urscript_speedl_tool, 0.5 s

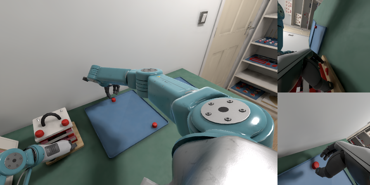R -159 499 640, -1 100 0, 49 0 87, 36, tips 15 21 124, 24 73 125, 6 73 125. L -313 535 297, -28 86 43, -82 2 -58, 46, tips 10 -5 123, 13 -89 125, 6 -43 73. Base. Head -59 37. Camera 558, 0 60 80, 100 0 0

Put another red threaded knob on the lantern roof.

speedl(in_tool([0.002, 0.004, 0.063, 0.01, -0.02, 0.00]), a=5) # right
rq_move(158) # right
set_thumb([0.000, 0.000, 0.000]) # right
set_index([0.000, 0.000, 0.000]) # right
set_middle([0.000, 0.000, 0.000]) # right
speedl(in_tool([0.000, 0.000, 0.000, 0.00, 0.00, 0.00]), a=5) # left
rq_move(134) # left
set_thumb([0.000, 0.000, 0.000]) # left
set_index([0.000, 0.000, 0.000]) # left
set_middle([0.000, 0.000, 0.000]) # left
set_base([0.000, 0.000, 0.000])
set_head([0.00, 0.00])
